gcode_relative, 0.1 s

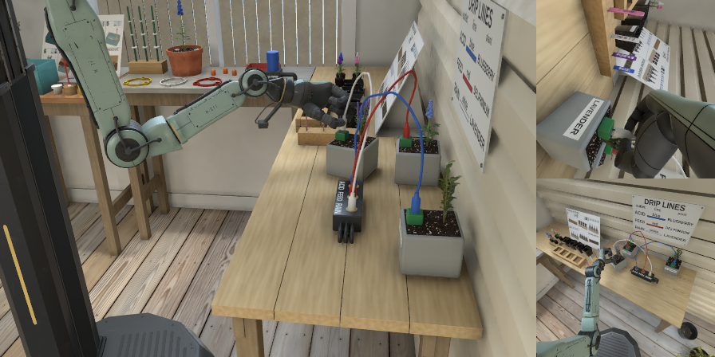R 693 58 944, 70 -58 -42, 66 75 5, 4, tips 22 40 129, 24 73 131, 8 52 89, -13 49 80. Base. Camera 384 -1158 1385, 7 90 -43, 99 -10 -5

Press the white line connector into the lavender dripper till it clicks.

G91 G1 X0.0 Y0.0 Z0.0 A0.0 B0.0 C0.0 S2.0
M100 (index) 0.5 -1.0 -0.8
